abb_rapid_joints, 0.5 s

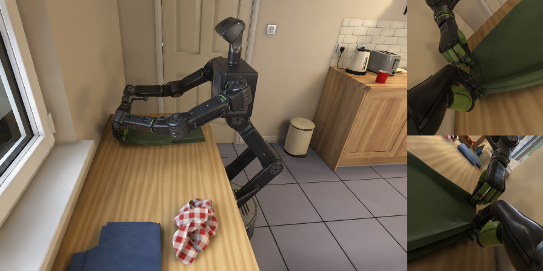R joints 52 19 -39 59 87 -69 -70, 600 -73 841, 14 26 -96, 13 95 28, 0, tips 17 45 121, 22 59 126, 3 56 124, -13 51 122, -27 53 110. L joints 71 23 -78 58 109 -54 -65, 599 52 841, 12 -11 -99, -11 99 -12, 0, tips 21 -47 120, 24 -62 127, 5 -56 124, -13 -52 122, -27 -53 110. Torso joints 394. Base. Camera 408 1270 1574, -17 -84 -51, -98 16 5
T_ROB_R: MoveAbsJ [52.4,19.1,-38.5,59.0,86.8,-68.5,-70.2], vmax, fine, tool0;
T_ROB_R: g_MoveTo 0.0;
T_ROB_R: Set_thumb [16.7,45.3,121.5];
T_ROB_R: Set_index [21.8,58.9,126.3];
T_ROB_R: Set_middle [3.0,56.3,124.4];
T_ROB_R: Set_ring [-12.8,51.0,122.0];
T_ROB_R: Set_little [-27.2,53.4,109.6];
T_ROB_L: MoveAbsJ [71.1,23.2,-78.3,58.4,108.7,-54.2,-64.7], vmax, fine, tool0;
T_ROB_L: g_MoveTo 0.0;
T_ROB_L: Set_thumb [21.0,-46.9,120.2];
T_ROB_L: Set_index [23.7,-61.5,126.7];
T_ROB_L: Set_middle [4.7,-55.6,124.2];
T_ROB_L: Set_ring [-13.0,-51.9,121.8];
T_ROB_L: Set_little [-27.2,-53.4,109.6];
Set_torso [394.3];
Set_base [0.0,0.0,0.0];

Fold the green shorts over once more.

T_ROB_R: MoveAbsJ [51.7,23.1,-39.5,72.8,80.8,-65.8,-63.2], vmax, fine, tool0;
T_ROB_R: Set_thumb [21.0,76.2,103.2];
T_ROB_R: Set_index [18.9,32.7,114.2];
T_ROB_R: Set_middle [5.0,45.3,119.4];
T_ROB_R: Set_ring [-12.8,50.4,122.0];
T_ROB_R: Set_little [-27.2,52.5,109.6];
T_ROB_L: MoveAbsJ [73.0,29.7,-78.6,72.4,102.3,-47.8,-58.2], vmax, fine, tool0;
T_ROB_L: Set_thumb [20.3,-74.6,103.3];
T_ROB_L: Set_index [19.2,-34.7,115.0];
T_ROB_L: Set_middle [5.0,-46.1,119.3];
T_ROB_L: Set_ring [-13.0,-50.9,121.8];
T_ROB_L: Set_little [-27.1,-53.4,109.6];
